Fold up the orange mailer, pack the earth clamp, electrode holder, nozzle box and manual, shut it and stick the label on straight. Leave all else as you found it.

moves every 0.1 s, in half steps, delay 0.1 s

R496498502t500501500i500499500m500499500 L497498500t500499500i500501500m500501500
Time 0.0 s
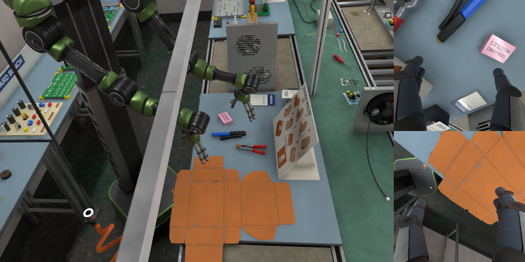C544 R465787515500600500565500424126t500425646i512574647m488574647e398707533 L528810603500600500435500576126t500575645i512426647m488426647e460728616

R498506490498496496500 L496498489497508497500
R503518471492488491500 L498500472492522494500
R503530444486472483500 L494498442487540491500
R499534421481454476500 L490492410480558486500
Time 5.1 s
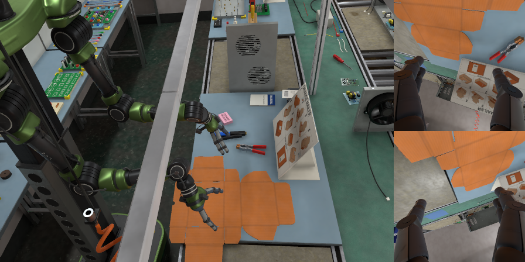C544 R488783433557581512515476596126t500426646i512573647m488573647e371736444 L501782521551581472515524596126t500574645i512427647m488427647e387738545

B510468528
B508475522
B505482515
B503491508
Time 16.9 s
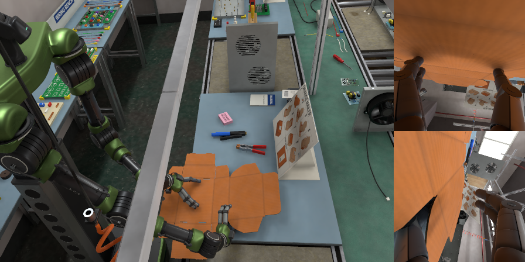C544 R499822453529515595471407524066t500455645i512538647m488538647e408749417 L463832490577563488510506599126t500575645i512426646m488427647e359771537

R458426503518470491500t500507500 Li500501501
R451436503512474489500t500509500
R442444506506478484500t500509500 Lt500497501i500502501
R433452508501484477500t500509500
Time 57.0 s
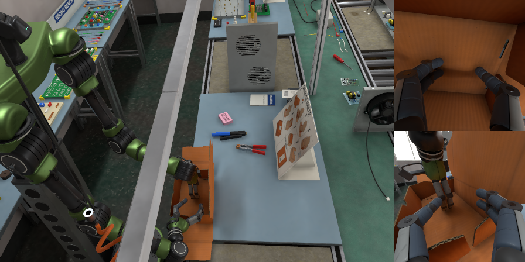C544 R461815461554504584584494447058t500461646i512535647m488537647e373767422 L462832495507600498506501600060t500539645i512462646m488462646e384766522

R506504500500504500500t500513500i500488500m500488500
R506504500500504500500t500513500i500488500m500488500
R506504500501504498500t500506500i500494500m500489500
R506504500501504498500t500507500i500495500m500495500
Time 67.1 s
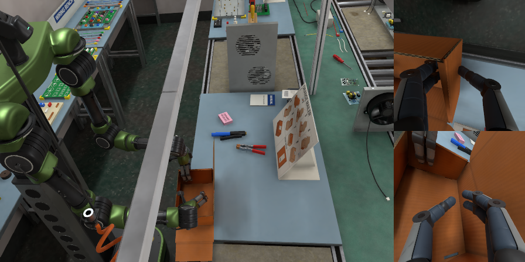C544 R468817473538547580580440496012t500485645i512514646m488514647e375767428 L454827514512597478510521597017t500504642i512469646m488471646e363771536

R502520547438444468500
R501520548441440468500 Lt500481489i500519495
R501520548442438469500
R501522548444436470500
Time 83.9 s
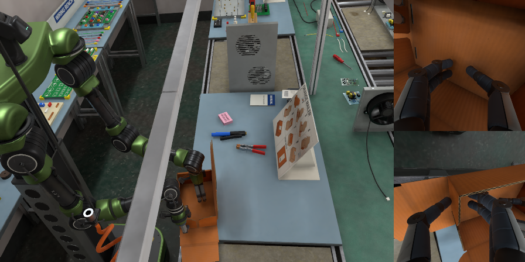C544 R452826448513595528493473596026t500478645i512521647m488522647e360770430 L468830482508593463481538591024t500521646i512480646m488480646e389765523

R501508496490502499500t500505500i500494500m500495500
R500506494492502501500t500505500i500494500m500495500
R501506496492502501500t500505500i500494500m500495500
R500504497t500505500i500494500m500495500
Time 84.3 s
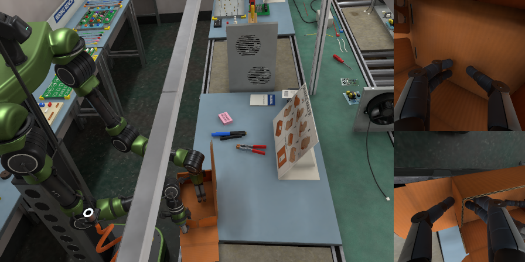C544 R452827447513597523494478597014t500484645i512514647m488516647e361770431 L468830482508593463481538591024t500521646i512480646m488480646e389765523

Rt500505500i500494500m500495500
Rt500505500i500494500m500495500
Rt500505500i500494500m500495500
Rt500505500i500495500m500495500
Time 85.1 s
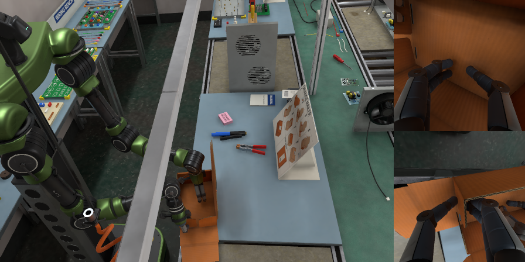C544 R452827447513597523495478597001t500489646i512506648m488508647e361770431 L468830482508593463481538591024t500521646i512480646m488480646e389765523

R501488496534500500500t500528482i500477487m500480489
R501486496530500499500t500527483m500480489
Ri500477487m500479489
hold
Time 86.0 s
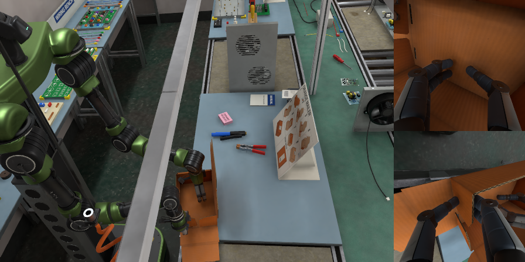C544 R452826446513591540495460592000t500492645i512505647m488507647e359771429 L468830482508593463481537591024t500521646i512480646m488480646e389765523

R513504485472496499500t500514494i500487493m500489495 L492520503t500496500
R509504484473496501500t500511496i500489495m500491496 L492510501t500497501i500504500m500505500
R502504488482498500500t500509496i500490495m500493496 L493484499t500499502i500504500m500505500
Rt500507497i500491496m500494498 L492460494t500500502
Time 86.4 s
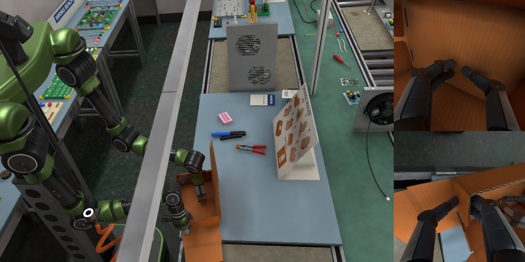C544 R455827444513595529493472596000t500492645i512506648m488507647e361770430 L468832483508593463481537591010t500512643i512484646m488485646e388765524

Rm500495498 L498442472490502497500t500497501i500504500m500505500
Rt500506497i500492496m500496498 L503436444480504493500t500496500i500504500m500505500
R497500500t500505498m500496498 L506436410467502490500t500495500i500504500m500505500
L511436383459500489500t500495500i500504500m500505500
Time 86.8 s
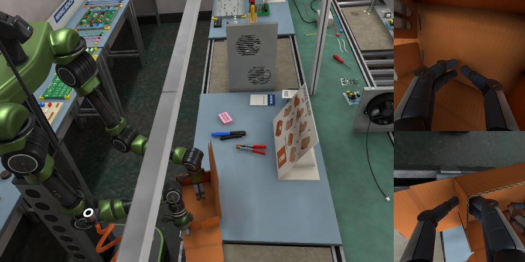C544 R455827443513596525493476597000t500491645i512507648m488508646e361770430 L468823478509590457483544588002t500509645i512489646m488491647e388766523

Ri500493497m500497499 L514436367455496491500i500504500m500504500
Rt500505499 L512440363457494492500i500504500
L510452380464492496500i500504500
Rt500504499 L506464403473492498500t500497499i500501500m500503499
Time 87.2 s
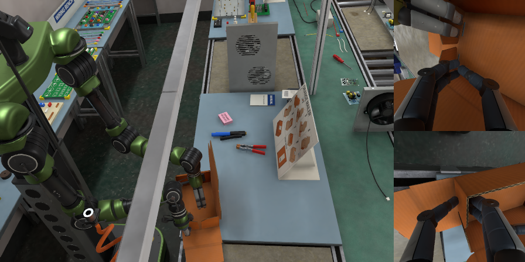C544 R455827443512596525493476597000t500491646i512507647m488508647e361770430 L470813456515577438484564575000t500506646i512493646m488495647e390764519

Rt500504498 L504480440483494499500t500495498i500502499m500504498
Lt500496498i500501499
L499496492t500498499i500501499m500503499
Lt500498499
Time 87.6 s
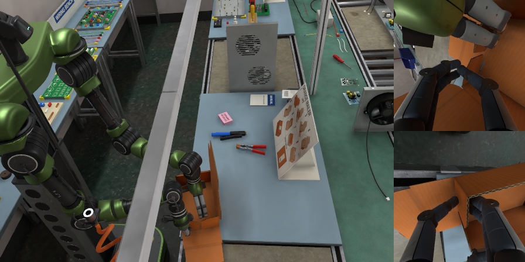C544 R455827443512596525493476597000t500491645i512507648m488508647e361770430 L471810446517571432482570569000t500504645i512494646m488496646e391763517

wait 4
R497500500 L497500503
R494500500
hold
hold
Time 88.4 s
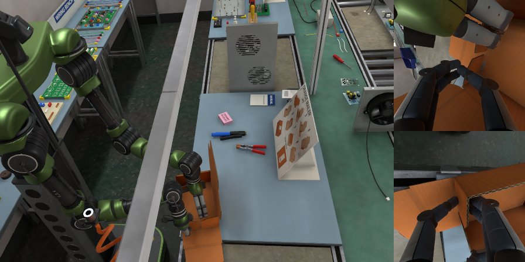C544 R454827443512596525493476597000t500491645i512507648m488508647e361770430 L471810446517571431482571568000t500504645i512494646m488496647e391763518

R497500500
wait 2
L500500506500494500500
L505504510500490500500
L505510510500490500500
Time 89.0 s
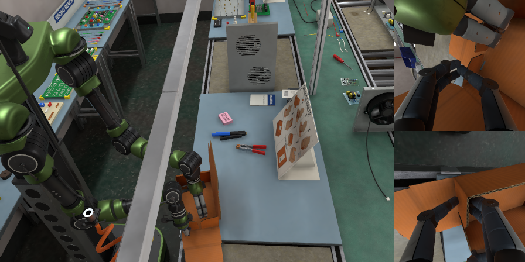C544 R454827443512596525493476597000t500491645i512507648m488508647e361770430 L471810447519571432481571568000t500504645i512494646m488496647e390763518

L502516507
L499522504
L497524503
L499522504
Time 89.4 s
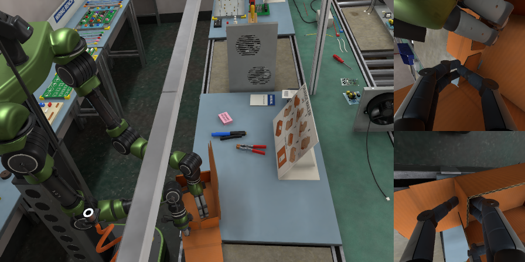C544 R454827443512596525493476597000t500491645i512507648m488508647e361770430 L472813448521571432479571567000t500504645i512494646m488496647e390764518

L499518504
L498516506
L498516506
L496516507t500497499
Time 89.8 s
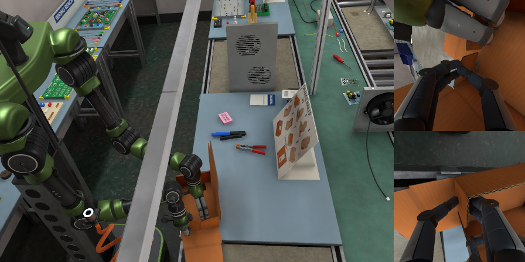C544 R454827443512596525493476597000t500491645i512507648m488508647e361770430 L472816448521570432479571567000t500504645i512494646m488494647e390764519

L498518509
L499518507t500498499
L498514506
L496510505
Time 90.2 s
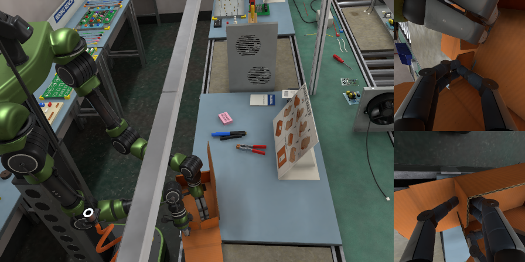C544 R454827443512596525493476597000t500491645i512507648m488508647e361770430 L472819449521571432479571567000t500504645i512494646m488495647e389764519

hold
hold
hold
Ri500490496 L496494520
Rt500508496i500488494m500493497 L493488542503500500500t500503500i500497500m500498499
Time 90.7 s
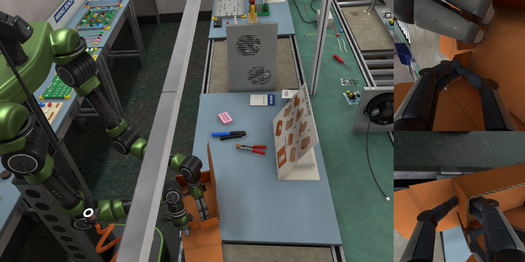C544 R454827443512596525493476597000t500491645i512507648m488508647e361770430 L472820450521571432479571567000t500504645i512494646m488495647e389764519

Rt500510496i500487494m500492497 L483492572514510496500t500511501i500491501m500491500
L475500594527520496500t500516501i500487501m500485500
L472512616543530499500
L477520625553534506500t500509500i500493500
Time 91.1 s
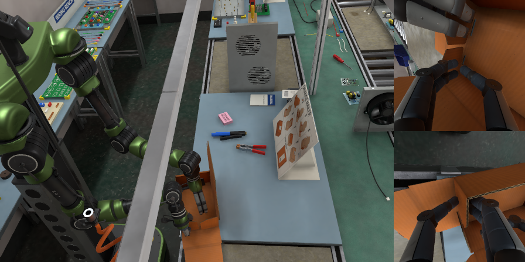C544 R454827443512596525493476597000t500492645i512506647m488507646e361770430 L470819459519574436483567573007t500513646i512487647m488489646e386766523

R490500505500506500500 L484524615552530513500
R479500509500512500500 L490520594545524515500
R470498514500518500500 L495514559529514512500
R466498515500520500500 L497506531
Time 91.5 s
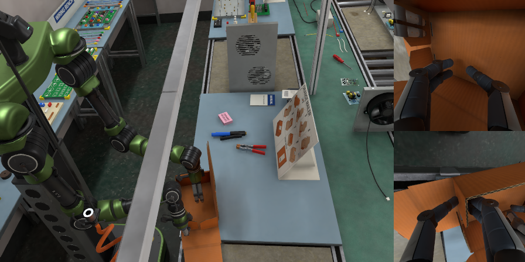C544 R453827443513596525495476597000t500491645i512506647m488508647e360770430 L467823478506590456494544589024t500521646i512481647m488481647e386766524

R466498515500520500500
R467500517500520500500
R469500515500520500500
R470500517500518500500
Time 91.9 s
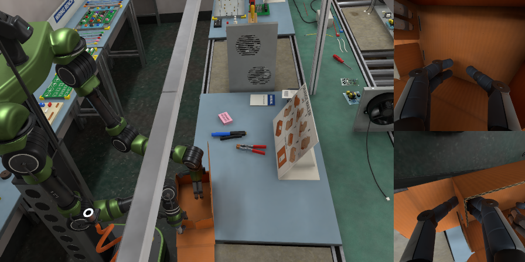C544 R448827446516596523506476597000t500491645i512505647m488508647e356771430 L466824482502592462496538592024t500521646i512480647m488480647e388766524

R478500510500514500500
R486498507
hold
hold
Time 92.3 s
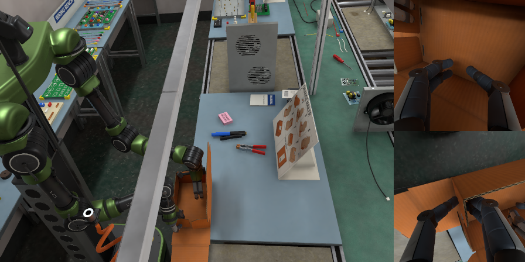C544 R445827448518596521514476596000t500491645i512505647m488508647e354771429 L466824482502593462496538592024t500521646i512480647m488480647e388766524

hold
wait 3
R500498503i500490495m500491496
hold
hold
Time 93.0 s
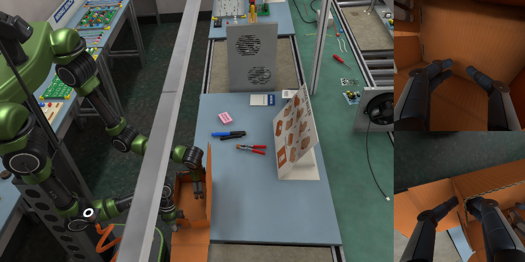C544 R445827448518596521515476596000t500491645i512505647m488508647e354771429 L466824482502593462496538592024t500521646i512480647m488480647e388766524

hold
Rt500507497i500492497m500493497 L490512502500494500500
Rt500503499i500497499m500498499 L485526505500490500500
R497496500t500499500i500501500m500501500 L483536504500490500500
R497494500t500498500i500502500m500502500 L490536502
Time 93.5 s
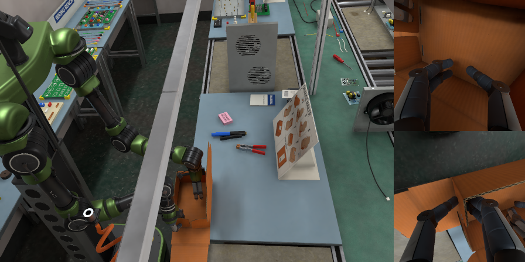C544 R445827448518596521515476596000t500491646i512506647m488508647e354771429 L465827482503593462493538592024t500521646i512480647m488480647e386766524

R497488500t500497500i500503500m500503500 L494534500
R498478499t500496500i500504500m500504500 L497532500
R498454499t500488500i500513500m500511500 L499522502
R498432499t500481500i500521500m500518500
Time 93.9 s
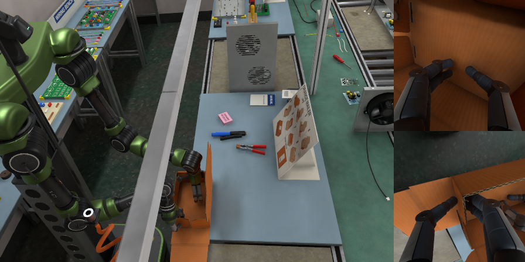C544 R444825448518596521515476596007t500487646i512509647m488512647e354771430 L464831483504593463491538592021t500518644i512480647m488480647e386766524

R501422490506498502500t500475499i500526499m500524499 L497516497500500500500t500504502
R497428476516494506500i500521499m500519499 L498514496t500506503
R491456445534490516500 Lt500508503
R483486415552488526500t500496500 Lt500509504
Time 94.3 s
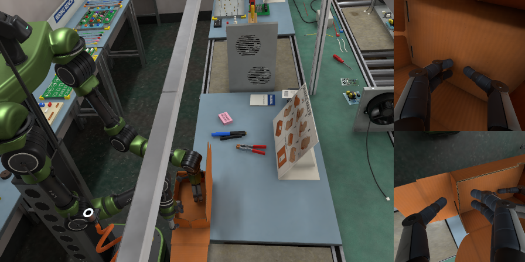C544 R444815447517596524514473595051t500464645i512532647m488533647e355771430 L464832483504593463491537592018t500516643i512480647m488480647e386766524

R473520393568488531500i500502500 Lt500510504
R467542385579492531500 Lt500511505
R457558390587498519500 Lt500512505
R452564399589508507500 Lt500513505
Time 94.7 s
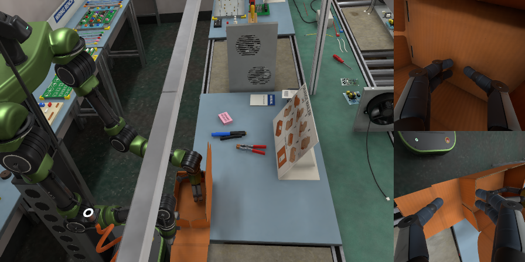C544 R439816431498580560516441579060t500460645i512538647m488537646e359770425 L464831483504593463491537593019t500517644i512480647m488480647e386766524

R449566415586520489500 Lt500513505
R451564432580530477500 Lt500514504
R453558450571540466500 Lt500514504
R462552465559548461500 Lt500515504
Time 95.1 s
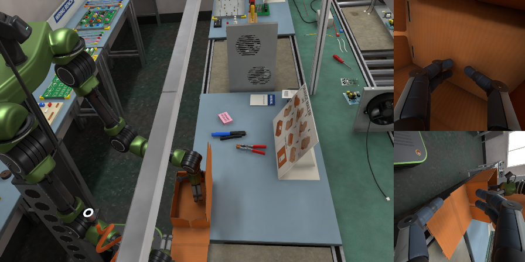C544 R431826418509542590517410540060t500460645i512538647m488538646e358770420 L464831483504593464491537593021t500518645i512480647m488480647e387766524

R468542478545548465500 Lt500515504
R478532486532542472500 Lt500515504
R487518494519528484500 Lt500516504
R494510498
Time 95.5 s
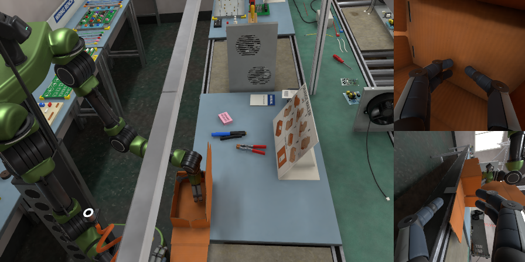C544 R427832414537513592506401512060t500460645i512538647m488538646e354771421 L464831483504593464491537593021t500519645i512480647m488480647e387766524

Lt500517504
hold
Lt500518504
hold
hold
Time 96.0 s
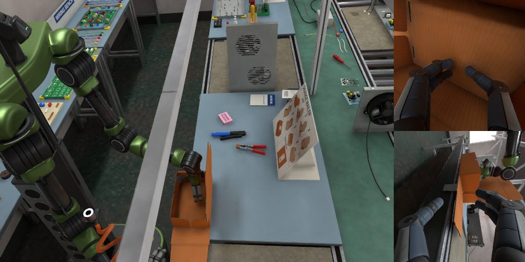C544 R427833413541511591505401510060t500460645i512538647m488538646e353771422 L464831483504593464491537593022t500520645i512480647m488480647e387766524

Lt500518504
R503500503
Lt500519505
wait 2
Lt500519504
hold
Lt500520504
R513500500
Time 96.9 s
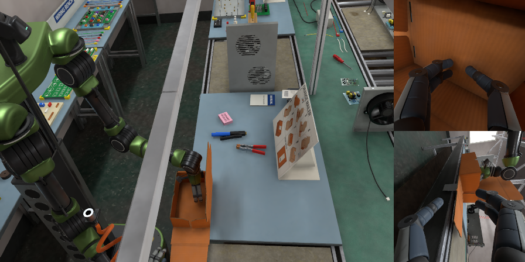C544 R427833414541511591505401510060t500460645i512538647m488538646e353771422 L464831482504593464491537593023t500520646i512480647m488480647e387766524

R530500499
R548500499
R558500500 Lt500520503
R552488500497500500500
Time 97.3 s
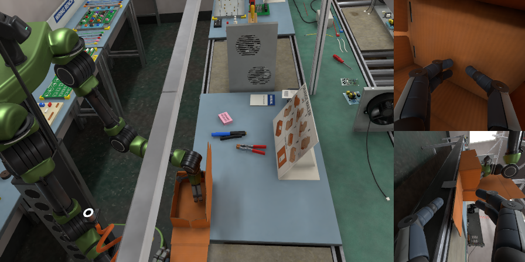C544 R432833413541510591504401509060t500460645i512538647m488538646e355771420 L464830482504593464491537593023t500520646i512480647m488480647e387766524

R534464503493500502500 Lt500521503
R521436510492498503500
R513412519492494503500
R515398531499486502500
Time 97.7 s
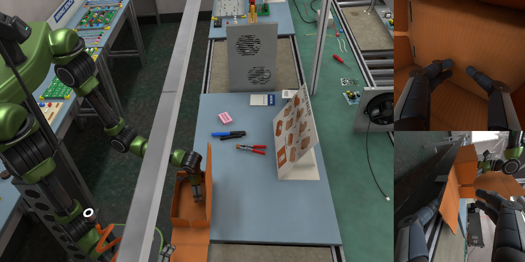C544 R437827414540514591506401513060t500460645i512538647m488538646e357770419 L464831482504593464491537593024t500521645i512480647m488480647e387766524

R518396544507478498500t500501500
R522402558515472495500 Lt500520504
R524412570521470491500
R528426584522468490500
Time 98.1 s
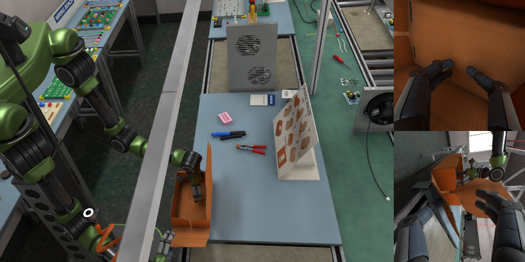C544 R440811421529511595503401510061t500460645i512538647m488538646e356771421 L464831482504593463491537593024t500521645i512480647m488480647e387766524

R532444595522466487500t500502500
R531462600522468487500
R525478597520476488500
R515492584516486490500
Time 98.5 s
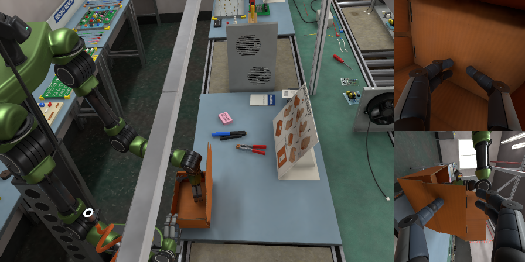C544 R444801436512498599496400498059t500461645i512538647m488538646e361770420 L464831482504593464491537593024t500521645i512480647m488480647e387766524

R510500566512494495500
R505508541508498497500t500500501
R503516518507500498500
R500526500507500498500
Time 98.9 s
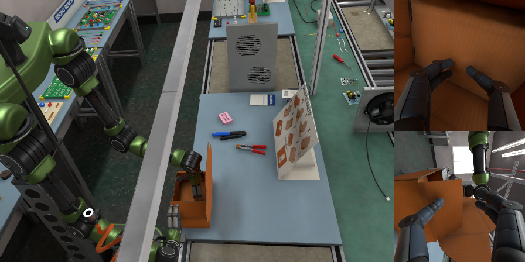C544 R445801445507490599492401491057t500463645i512538647m488538646e363770421 L464830482504593464491537593024t500521645i512480647m488480647e387766524

R499534489508500499500t500498500
R499542486t500494500
R499552489499500502500t500492500
R500550497489500501500t500490501
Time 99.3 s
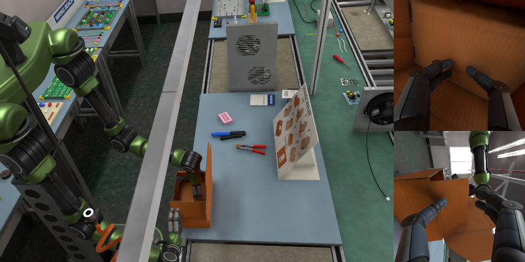C544 R445807443507487599492401487052t500469645i512538647m488538646e366769419 L464830482504593464491537593024t500521645i512480647m488480647e387766524

R500542506477502499500t500488501
R499528517463504497500t500487501 Lt500520504
R496520523443506496500t500481502
R495514527427508496500t500475502
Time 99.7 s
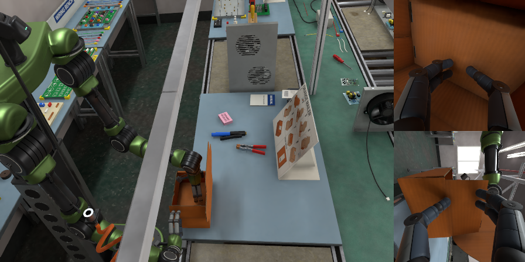C544 R445812444508504600491401505054t500467645i512538647m488538646e363770421 L464830482504593464491537593024t500521645i512480647m488480647e387766524

R499506536419510497500t500481501
R501504535413510500500
R503506534411512503500t500506500i500495500m500496500
R504510529411514506500t500522498i500487499m500488499
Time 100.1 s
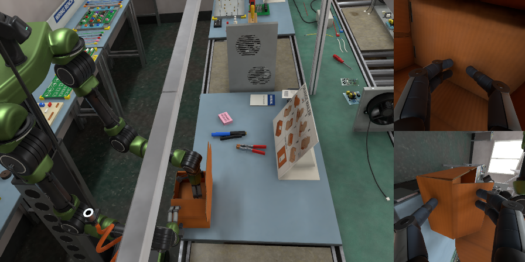C544 R445815449512548587492413549071t500450646i512538646m488537646e353771427 L464830482504593463491537593024t500521645i512480647m488480647e387766524

R505514528412514504500t500534494i500480496m500480496
R508516525421512503500t500530493i500479496m500480496
R507516522432510503500t500521495
R506510521452508501500t500512498i500492499m500497500
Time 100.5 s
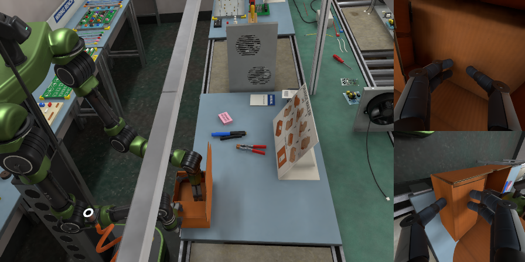C544 R445818451515579560498440580036t500469644i512524644m488519643e351771428 L465830482504593464491537593024t500521646i512480647m488480647e387766524

Rt500505500i500502501m500505502
Rt500500501i500507502m500508503
hold
Rm500505502
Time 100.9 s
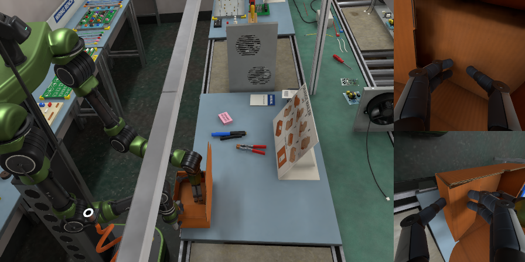C544 R445818452516587546500454589041t500466644i512526645m488523645e353771428 L464830482504593464491537593024t500522646i512480647m488480647e387766524

Rt500502501i500502501
hold
R503508503t500505500i500499501m500500499 Lt500519504
R504512498500500500500
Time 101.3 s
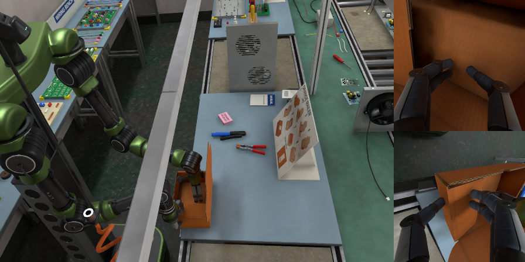C544 R445818453516587546500454589045t500465645i512528646m488526646e353771429 L464830482504593464491537593024t500522646i512480647m488480647e387766524

R504516495499500502500i500498500
R504520495497500500500i500497499
R504522495492500501500i500496499
R504524495486502501500t500502500
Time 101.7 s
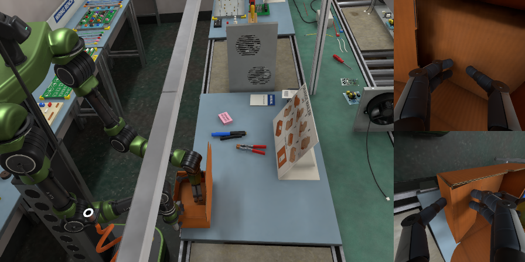C544 R446820452516588544500455589041t500469645i512529646m488525645e353771429 L464830482504593463491537593023t500521646i512480647m488480647e387766524

R504524495480504502500t500503500i500494499m500498500
R504524495479504503500m500497500
R502522494477504502500
R502520494480504502500t500502500i500497500m500499500
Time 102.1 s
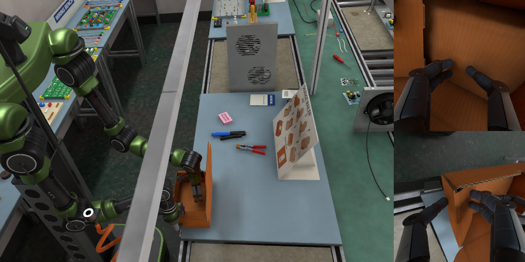C544 R446824451516593535502465594037t500471645i512526646m488524645e354771429 L464830482504593463491537592023t500520646i512480647m488480647e387766524

R501518493480504502500
R501516493483502501500t500503499i500496500m500497500 Lt500521504
R501514490486502501500t500504499i500495500m500496500
R501512490489502501500t500505499i500494499m500495500
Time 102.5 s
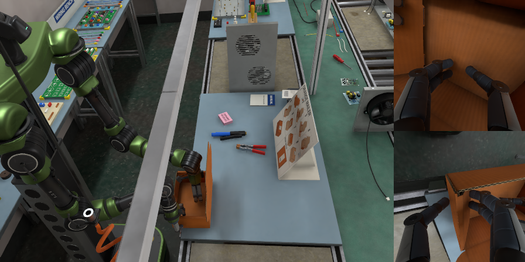C544 R446826450516595526503473596033t500474644i512524646m488523645e355771430 L464830482504593463491537592023t500520646i512480647m488480647e387766524

R501512490489502501500t500505499i500494499m500495499
R501510490490502502500t500505499i500493499m500494499
Rt500505499i500493499m500493499 Lt500521503
Rt500505499i500493499m500493499
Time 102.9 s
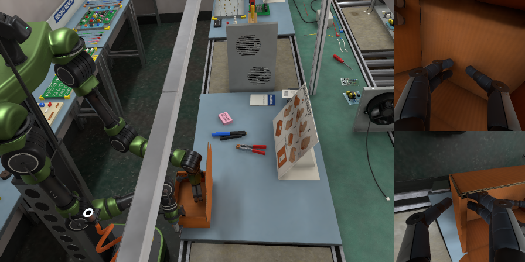C544 R446827449515596522504478597024t500479643i512521645m488520645e356771430 L464830482504593463491537592023t500520646i512480647m488480647e387766524

Rt500505499i500491498m500492498
R501500498500500500500t500505499i500490498m500491498 L501500498500500500500t500522504
Rt500506499i500490498m500490498 Lt500522504
R501502498t500507498i500489498m500490498 L502502501
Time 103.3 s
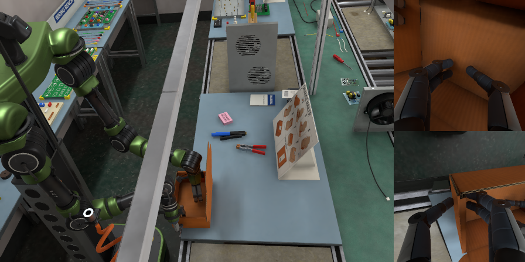C544 R446827450515597521504478597019t500482643i512519645m488518645e356771430 L465830482504593463491537592027t500524647i512480647m488480647e387766524

Rt500509497i500489497m500489497 Lt500518502
Rt500510497i500488497m500489497 Lt500516502
Rt500511496i500488496m500488496 Lt500514501
Ri500487496 L498514506t500513501
R500504494t500512495m500487496 L495518506t500512501
